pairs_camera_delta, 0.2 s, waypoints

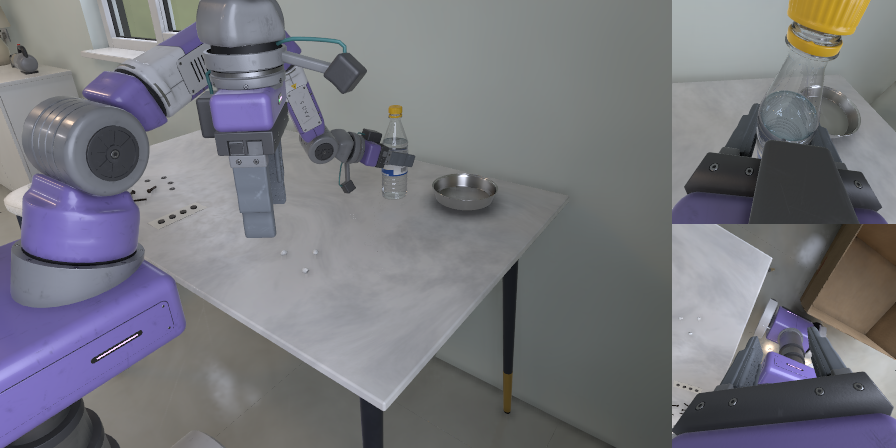R -70 -16 469, 5 87 49, -4 49 -87, 60. L 153 -161 1111, 85 5 52, 46 41 -79, 59. Camera 510, -5 -87 -48

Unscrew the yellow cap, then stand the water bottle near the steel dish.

R: position x=+0 y=+0 z=+0 | L: position x=+0 y=+6 z=+2 rotation rx=+0.0 ry=+0.0 rz=+0.1 grip=-5
